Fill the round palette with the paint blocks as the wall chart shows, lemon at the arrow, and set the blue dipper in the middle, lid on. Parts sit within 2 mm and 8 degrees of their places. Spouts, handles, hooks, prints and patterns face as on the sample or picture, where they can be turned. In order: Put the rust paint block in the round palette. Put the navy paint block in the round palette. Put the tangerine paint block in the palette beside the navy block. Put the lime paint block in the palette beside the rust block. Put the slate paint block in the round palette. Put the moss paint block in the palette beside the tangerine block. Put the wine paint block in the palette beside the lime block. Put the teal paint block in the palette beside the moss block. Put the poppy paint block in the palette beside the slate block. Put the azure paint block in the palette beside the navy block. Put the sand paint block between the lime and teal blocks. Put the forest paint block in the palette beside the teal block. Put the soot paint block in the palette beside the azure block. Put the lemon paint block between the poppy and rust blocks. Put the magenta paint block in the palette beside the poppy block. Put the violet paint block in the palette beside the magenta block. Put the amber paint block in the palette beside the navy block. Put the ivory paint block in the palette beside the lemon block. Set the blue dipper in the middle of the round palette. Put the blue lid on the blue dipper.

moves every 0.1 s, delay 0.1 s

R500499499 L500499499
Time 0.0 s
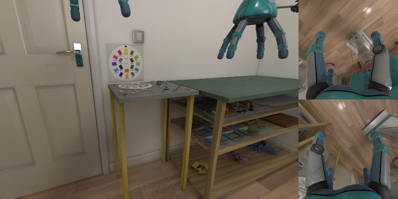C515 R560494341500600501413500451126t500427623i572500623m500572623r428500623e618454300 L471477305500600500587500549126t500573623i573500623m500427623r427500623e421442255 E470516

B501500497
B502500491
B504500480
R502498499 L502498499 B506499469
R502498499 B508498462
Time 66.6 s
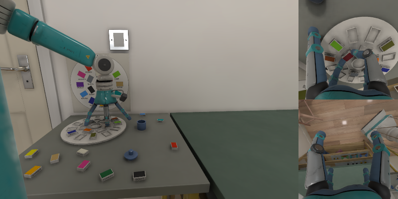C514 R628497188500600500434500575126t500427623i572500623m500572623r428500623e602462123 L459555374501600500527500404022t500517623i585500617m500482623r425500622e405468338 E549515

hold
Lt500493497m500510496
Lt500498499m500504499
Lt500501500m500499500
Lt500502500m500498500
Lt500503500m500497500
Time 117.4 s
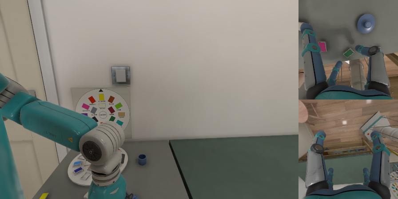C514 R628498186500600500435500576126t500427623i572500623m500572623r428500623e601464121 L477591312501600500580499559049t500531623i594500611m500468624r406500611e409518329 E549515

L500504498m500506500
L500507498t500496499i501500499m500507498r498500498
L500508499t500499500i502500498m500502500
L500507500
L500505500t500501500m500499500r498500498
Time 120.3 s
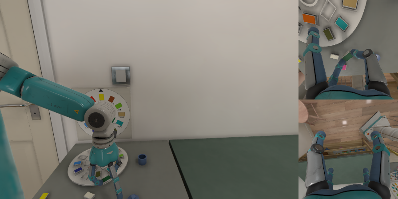C514 R628498186500600500435500576126t500427623i572500623m500572623r428500623e601464121 L464587347499600503574499567022t500517623i581500620m500481623r421500620e402500333 E549515

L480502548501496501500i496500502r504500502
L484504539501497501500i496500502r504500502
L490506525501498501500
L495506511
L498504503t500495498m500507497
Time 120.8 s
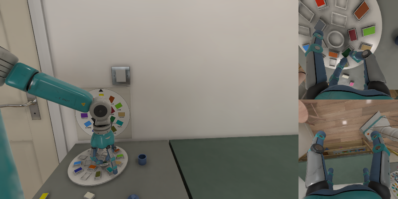C514 R628498186500600500435500576126t500427623i572500623m500572623r428500623e601464121 L458590362497600503571500570003t500509619i576500622m500492618r425500622e403499334 E549515

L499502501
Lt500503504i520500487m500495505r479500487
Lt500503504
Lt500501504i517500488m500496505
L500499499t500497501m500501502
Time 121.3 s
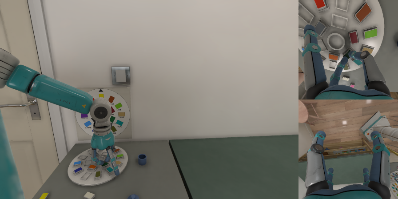C514 R628498186500600500435500576126t500427623i572500623m500572623r428500623e601464121 L458590362497600504571500570008t500511623i594500611m500489622r406500611e403500334 E549515

Lm500501501
L500497500t500511500i503500497m500490500
L499495500t500521500m500481500
L499489500499500499500t500522500m500480500
L499482500498500498500m500485500
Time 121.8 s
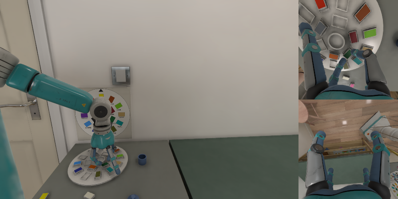C514 R628498186500600500435500576126t500427623i572500623m500572623r428500623e601464121 L458588362497600503571500570036t500525623i594500610m500476623r404500609e402498334 E549515

L500477500498500498500
L500475500498500498500
L499480500499500498500
L500488500
L500494499
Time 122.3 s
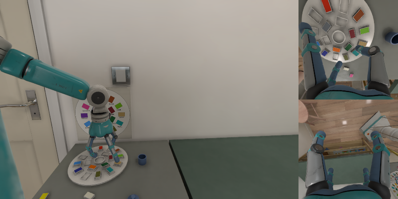C514 R628498186500600500435500576126t500427623i572500623m500572623r428500623e601464121 L458578362501600501571499570050t500532623i594500610m500468623r404500609e400490334 E549515

hold
hold
L499500499t500499500i502500498m500501500
L497501497499498500500t500495500m500505500
L494504494499494500500
L490510490500489500500t500495500m500505500
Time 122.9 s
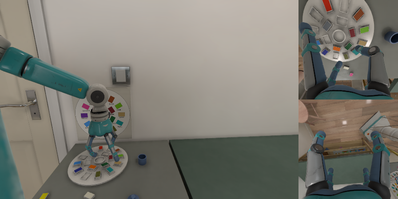C514 R628498186500600500435500576126t500427623i572500623m500572623r428500623e601464121 L457579361501600500568500573044t500528623i594500610m500471623r404500609e399489334 E549515

L486516486500487500500t500495500m500505500
L488519488500489500500t500495500m500505500
L493519492500494500500t500495500m500505500
L497513497500497500500t500495500m500505500
L499507499t500495500m500505500
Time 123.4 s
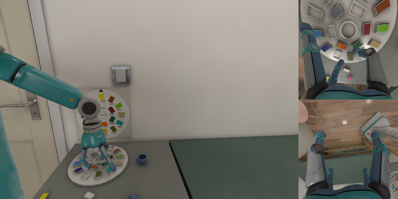C514 R628498186500600500435500576126t500427623i572500623m500572623r428500623e601464121 L452588356501600500555500583030t500521623i594500610m500478623r404500609e397493332 E549515

Lt500495500m500505500
Lt500495500m500505500
Lt500495500m500505500
Lt500495500m500506500
Lt500495500m500506500
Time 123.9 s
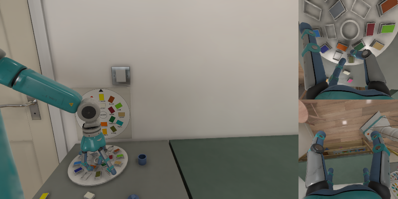C514 R628498186500600500435500576126t500427623i572500623m500572623r428500623e601464121 L452589356501600500555500583016t500513623i594500610m500484624r404500609e397494332 E549515

Lt500495500m500506500
Lt500495500m500506500
Lt500495500m500506500
Lt500495500m500506500
Lt500495499m500506499
